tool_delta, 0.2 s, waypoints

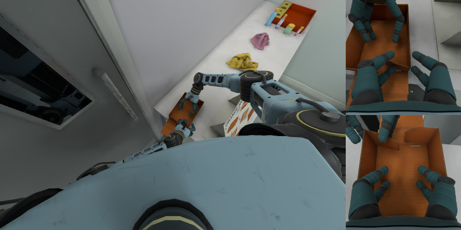R 86 691 342, -35 77 -53, -83 0 55, 59, tips 19 -38 131, 19 37 131, -19 37 131, -19 -38 131. L 89 671 234, 42 64 64, 84 0 -54, 34, tips 18 25 131, 19 -25 131, -19 -25 131, -19 25 131. Base. Head -17 66. Camera 718, 0 91 41, 100 0 0

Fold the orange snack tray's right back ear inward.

R494499508501501500500t500500500i500500500m500512501r500497501 L518506528500500500499t500500500i500500500m500500500r500500500 B500500500 E501499
